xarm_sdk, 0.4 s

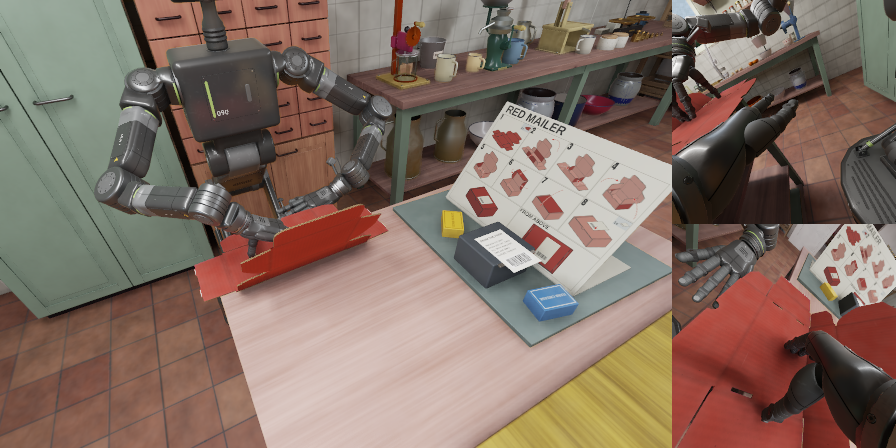R 530 -58 835, 2 3 -100, 9 100 3, 96, tips 15 -12 122, 21 105 125, 4 106 126, -12 107 122, -28 102 104. L 319 105 741, -19 -37 -91, -17 92 -34, 48, tips 68 -88 86, 34 -146 93, 6 -156 99, -23 -148 93, -49 -124 82. Base. Camera 1175 -182 1430, -71 33 -62, 45 89 -4
right.set_servo_cartesian([529.9, -57.9, 835.1, 178.1, 1.0, 174.6])
right.set_gripper_position(850)
right.move_thumb(14.9, -11.6, 122.5)
right.move_index(21.1, 104.6, 124.6)
right.move_middle(4.4, 105.5, 125.5)
right.move_ring(-12.4, 106.9, 121.7)
right.move_little(-27.6, 101.5, 103.8)
left.set_servo_cartesian([318.8, 105.3, 740.7, -159.2, -13.7, -174.5])
left.set_gripper_position(428)
left.move_thumb(68.3, -87.6, 86.4)
left.move_index(34.0, -146.1, 93.3)
left.move_middle(5.9, -155.9, 99.3)
left.move_ring(-23.1, -147.7, 93.1)
left.move_little(-49.4, -123.9, 81.9)
base.move(0.0, 0.0, 0.0)

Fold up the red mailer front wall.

right.set_servo_cartesian([526.5, -60.7, 818.7, 180.2, -0.1, 175.0])
right.move_thumb(16.9, -8.2, 123.1)
right.move_index(21.2, 106.8, 124.3)
right.move_middle(4.5, 111.3, 126.4)
right.move_ring(-12.2, 106.4, 121.7)
right.move_little(-28.5, 104.1, 102.6)
left.set_servo_cartesian([318.0, 106.0, 755.0, -159.9, -13.8, -174.3])
left.set_gripper_position(430)
left.move_thumb(68.5, -87.1, 86.8)
left.move_index(34.0, -146.5, 93.1)
left.move_middle(5.9, -156.6, 97.9)
left.move_ring(-23.0, -147.6, 93.5)
left.move_little(-49.6, -124.1, 81.5)
